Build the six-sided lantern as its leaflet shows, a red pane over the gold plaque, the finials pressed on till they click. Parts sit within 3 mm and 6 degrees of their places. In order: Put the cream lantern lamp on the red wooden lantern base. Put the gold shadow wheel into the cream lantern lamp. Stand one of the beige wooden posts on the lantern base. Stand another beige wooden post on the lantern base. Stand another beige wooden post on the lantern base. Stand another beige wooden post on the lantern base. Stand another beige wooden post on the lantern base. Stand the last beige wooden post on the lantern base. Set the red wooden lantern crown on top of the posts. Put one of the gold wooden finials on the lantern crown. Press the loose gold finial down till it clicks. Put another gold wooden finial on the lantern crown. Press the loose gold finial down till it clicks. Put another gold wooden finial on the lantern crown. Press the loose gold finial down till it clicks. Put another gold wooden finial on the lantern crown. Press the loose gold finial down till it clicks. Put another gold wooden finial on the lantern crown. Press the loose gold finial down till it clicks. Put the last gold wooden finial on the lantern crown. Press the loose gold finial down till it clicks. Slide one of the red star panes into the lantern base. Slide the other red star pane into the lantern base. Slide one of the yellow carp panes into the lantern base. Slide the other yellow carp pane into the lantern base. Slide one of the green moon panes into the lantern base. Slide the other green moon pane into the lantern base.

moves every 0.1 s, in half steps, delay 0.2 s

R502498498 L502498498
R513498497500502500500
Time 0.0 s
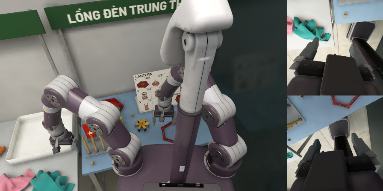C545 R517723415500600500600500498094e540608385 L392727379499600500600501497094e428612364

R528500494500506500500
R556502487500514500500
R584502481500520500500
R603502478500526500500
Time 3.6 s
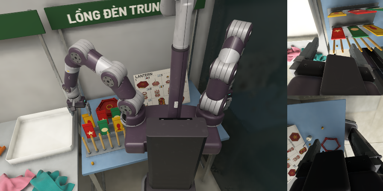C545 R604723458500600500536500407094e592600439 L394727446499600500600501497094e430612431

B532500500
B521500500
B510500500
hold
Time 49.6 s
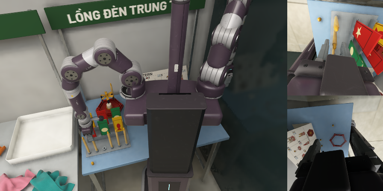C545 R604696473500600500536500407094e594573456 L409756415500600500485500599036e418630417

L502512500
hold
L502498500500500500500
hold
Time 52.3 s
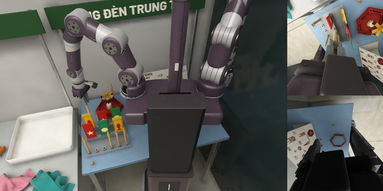C545 R604696473500600500536500407094e594573455 L404706450500600499541501591013e431586444

L486508607504540501500
L484514607504538501500
L484520605502536498500
L487524603502534500500
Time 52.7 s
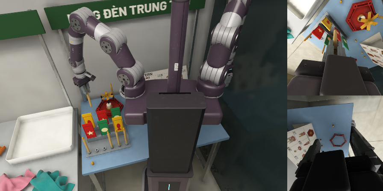C545 R604696473500600500536500407094e594573455 L401708470500600499564501577013e431589454

L491528604504534501500
L498528606504534501500
L505528603502532500500
L511528602502532500500
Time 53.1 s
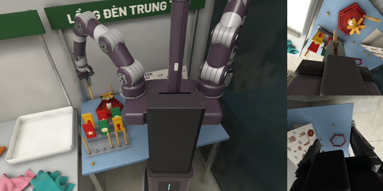C545 R604696473500600500536500407094e594573455 L398714496500600499584500555013e430602471

L514534599502530500500
L515552587502528500500
L514572572504528501500
L509588553504524501500
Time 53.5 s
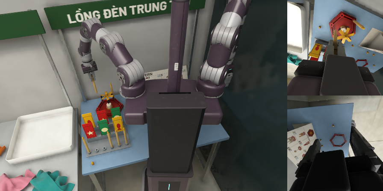C545 R604696473500600500536500407094e594573455 L399720515500600499593500537013e431612480

L507596534504518501500
L505588517504514501500
L502574509502510500500
L504552503502506500500e498552508
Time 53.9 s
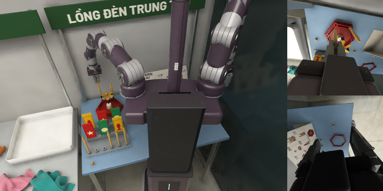C545 R604696473500600500536500407094e594573455 L401738527500600499598500520013e432632488

L504532501502504500500e499528506
L502514498
hold
hold
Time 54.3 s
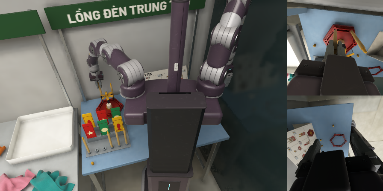C545 R604697473500600500536500407094e593573454 L402751529500600500599500515013e431644490

hold
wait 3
L503498496
hold
hold
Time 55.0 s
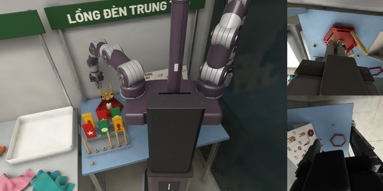C545 R604696473500600500536500407094e593573454 L402751529500600500599500515013e431644490

hold
L500500498
L499502496
L499506494
L499508494
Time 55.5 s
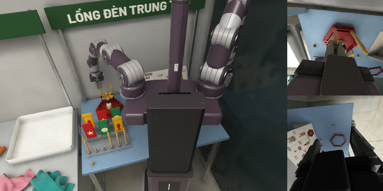C545 R604696473500600500536500407094e593573454 L402751528500600500599500515013e431644490

L499508496
L498506498
L500506498
L502508498
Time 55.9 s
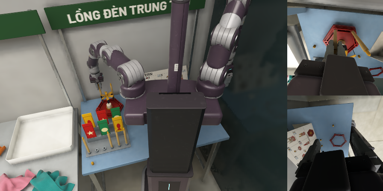C545 R604696473500600500536500407094e593573454 L401754528501600500599499515013e431646489

L502508498
L500508498
L500508498
L500508498
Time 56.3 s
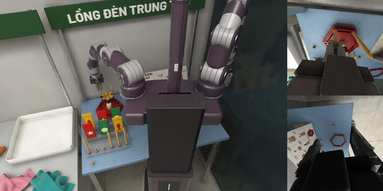C545 R604696473500600500536500407094e593573454 L401756528500600500599500515013e431649489

L500508498
L503508496
L502498498
L500498498
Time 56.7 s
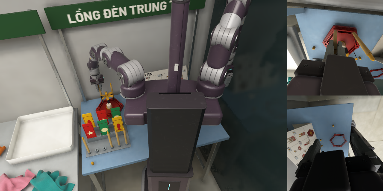C545 R604696473500600500536500407094e593573454 L401757528501600500599499515013e431650489

hold
hold
hold
hold
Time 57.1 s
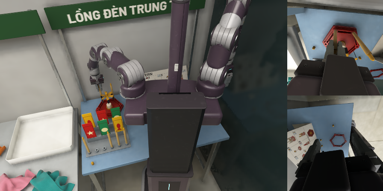C545 R604696473500600500536500407094e593573454 L401757528501600500599499515013e431650489

L500498498500500502519
hold
hold
hold
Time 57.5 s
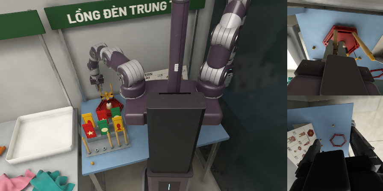C545 R604696473500600500536500407094e593573454 L401757528500600500599500515032e431650489

hold
hold
hold
hold
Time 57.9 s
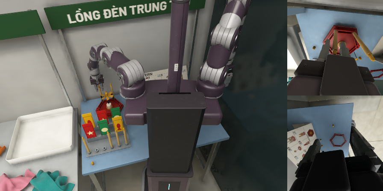C545 R604696473500600500536500407094e593573454 L401757528500600500599500515032e431650489

hold
hold
hold
hold
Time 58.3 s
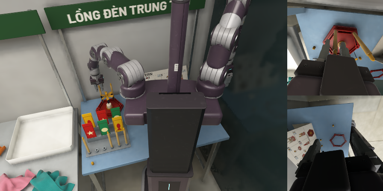C545 R604696473500600500536500407094e593573454 L401757528500600500599500515032e431650489

hold
hold
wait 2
L502482498
L502462498
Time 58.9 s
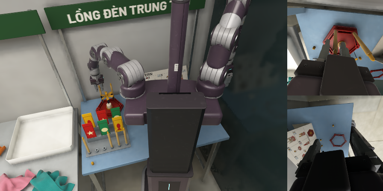C545 R604696473500600500536500407094e593573454 L401757528500600500599500515032e431650489

L503444496
L503436495
L504444491
L507462477500496500504
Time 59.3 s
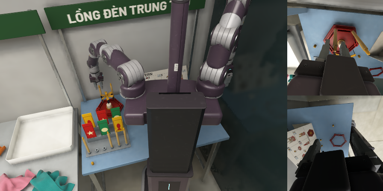C545 R604696473500600500536500407094e593573454 L401749528500600500599500515032e431639489

L517476448500490498500
L525484421500486498500
L530488404498482500500
L534492397498478500500
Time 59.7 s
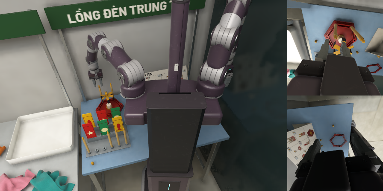C545 R604697473500600500536500407094e593573454 L403741520500600501598500520036e430627486

L535492393498476500500
L535492393498476500500
L534492395498474500500
L534494395498472500500
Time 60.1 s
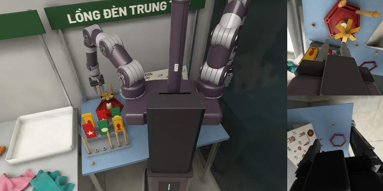C545 R604696473500600500536500407094e593573454 L410740498499600501594500535036e428616478

L534492395498472500500
Re500500498 L536492395500470498500e477482452
L536492395500464498500e474488448
L532496396498462500500e476496440
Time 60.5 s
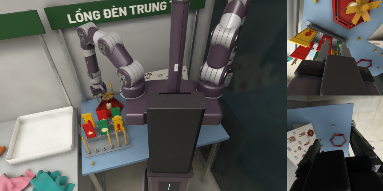C545 R604697473500600500536500407094e593573454 L416739478499600500586500551036e426612471

L530500394498458500500e473504433
L532504394498452500500e467512424
L532510396498448500500e465520415
L529514398498444500500e465528403
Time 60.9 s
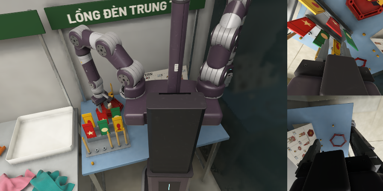C545 R604696473500600500536500407094e593573454 L424738453500600501564499577036e418612453

L527516401498440502500e469530392
L525520407498440502500
L519520426498448500500
L515522446498462500500
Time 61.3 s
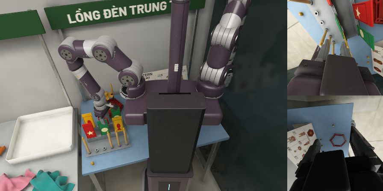C545 R604696473500600500536500407094e593573454 L430741434500600501532499595036e413616435

L508534471498478500500
L502548490
L500556500
L500556500
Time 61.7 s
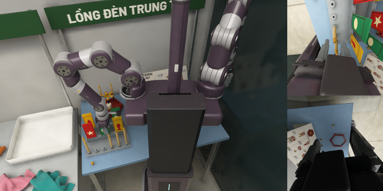C545 R604696472500600500536500407094e593573454 L433748421500600501503499600036e410627418

L500544500498500502500
L502528498498500502464
L502512498
L502502500
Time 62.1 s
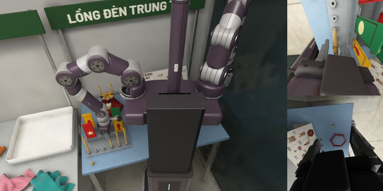C545 R604696473500600500536500407094e593573454 L433759421500600500503500600036e409637419

hold
hold
hold
hold
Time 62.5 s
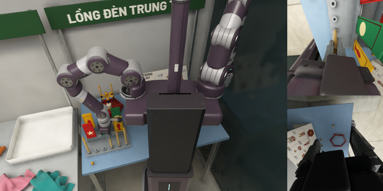C545 R604696473500600500536500407094e593573454 L433760421500600500503500600013e409638419

hold
L500500500
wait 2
L500484500
L500462502
L498434502
L495410505500502500500
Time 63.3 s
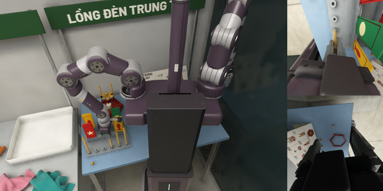C545 R604696473500600500536500407094e593573454 L433758421500600500503500600013e409634419

L486398509500506500500
L477396514500510498500
L465400519502512498500
L456406526502514498500
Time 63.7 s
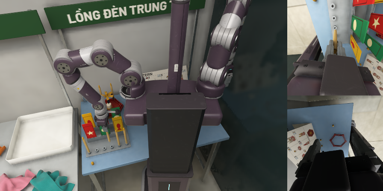C545 R604696473500600500536500407094e593573454 L430738423499600499506501600013e415610423

L447412530500516500500
L440416534500516500500
L436422542500518498500
L436430550500520500500
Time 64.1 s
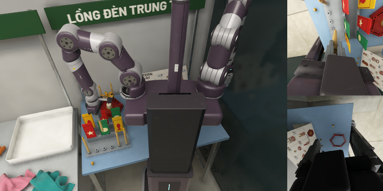C545 R604696473500600500536500407094e593573454 L420718429499600500517500599013e426589430

L448444571500526500500
L463460588502532500500
L485484601502536500500
L505506605502538500500
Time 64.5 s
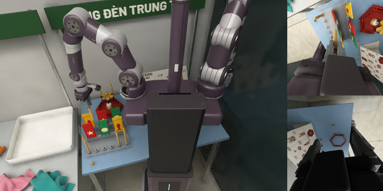C545 R604696473500600500536500407094e593573454 L409705439500600499530501595013e432582436

L522522603502538498500
L535532599502538498500
L539536596502536500500
L542534594504536501500
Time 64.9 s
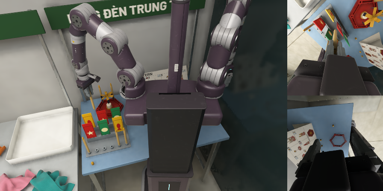C545 R604696473500600500536500407094e593573454 L410706464500600499558501581013e434586454

L546530593504536499500
L550524594502536498500
L552516595502534498500
L554512595502534498500
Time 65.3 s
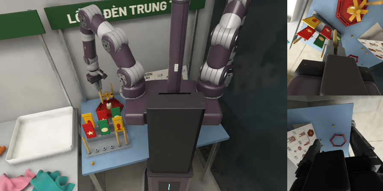C545 R604696473500600500536500407094e593573454 L418713482500600499575501566013e437591465

L557512591502532498500
L556520585502528500500
L547548569502522500500
L536576552502518498500
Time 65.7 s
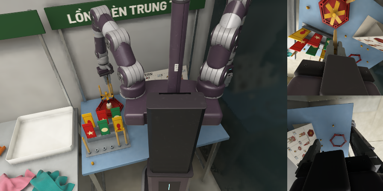C545 R604696473500600500536500407094e593573454 L431717505500600499590501543013e448598481

L523594535502512498500
L514600521
L508594510504502501500
L504578503504502501500
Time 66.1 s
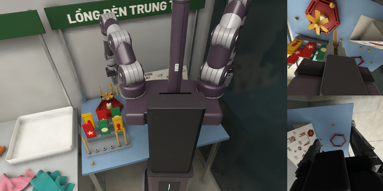C545 R604697473500600500536500407094e593573454 L438732515500600499594500533013e450610490

L502554500
L500532498
L500514498
L500504498
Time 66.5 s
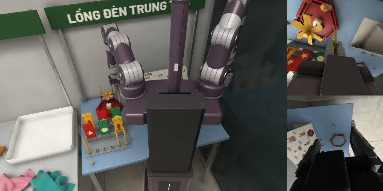C545 R604696473500600500536500407094e593573454 L439750517500600500595500532013e449627495

hold
hold
hold
L500502498
L500506500
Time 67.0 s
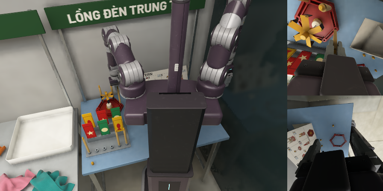C545 R604697473500600500536500407094e593573454 L439751517500600500595500532013e449628495

L500508500
L500508500
L500508498
L500508498
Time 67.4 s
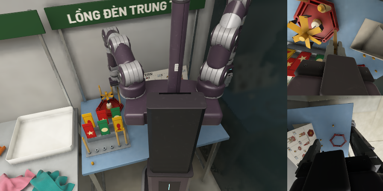C545 R604696473500600500536500407094e593573454 L439753517500600500595500532013e448630496

L500508498
L500508498
L500508498
L500508498
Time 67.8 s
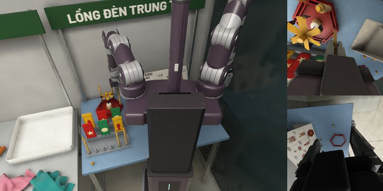C545 R604696473500600500536500407094e593573454 L439755517500600500595500532013e448632496

L500508498
L500508498
L500498498
hold
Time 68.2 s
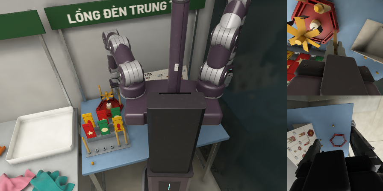C545 R604696473500600500536500407094e593573454 L439757517500600500595500532013e448633496

hold
hold
hold
hold
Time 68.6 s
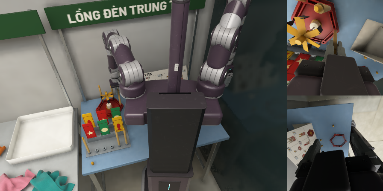C545 R604697473500600500536500407094e593573454 L439757517500600500595500532013e448633496

L500498498500500500519
hold
hold
hold
hold
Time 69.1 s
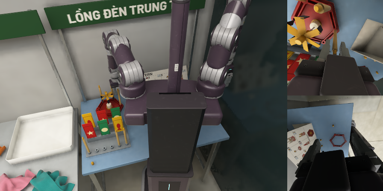C545 R604696473500600500536500407094e593573454 L439757517500600500595500532032e448633496

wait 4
L501498496
hold
hold
L500482498
L500462498
